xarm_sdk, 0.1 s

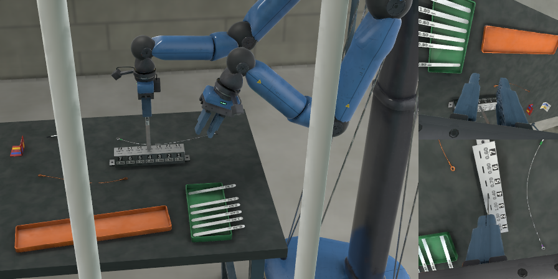R 660 -145 198, 0 0 -100, -12 -99 0, 0. L 538 155 298, 42 -5 -91, 91 -3 42, 26. Base. Camera 862 1617 1242, -19 -82 -55, -97 22 0
right.set_servo_cartesian([659.5, -144.9, 197.6, 179.9, -0.2, -7.0])
right.set_gripper_position(0)
left.set_servo_cartesian([538.3, 154.8, 297.8, 155.0, 1.9, 87.2])
left.set_gripper_position(238)
base.move(0.0, 0.0, 0.0)

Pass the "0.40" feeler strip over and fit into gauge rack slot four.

right.set_servo_cartesian([658.7, -144.6, 192.2, 179.8, -0.7, -7.4])
right.set_gripper_position(2)
left.set_servo_cartesian([538.3, 154.7, 297.9, 155.0, 2.0, 87.2])
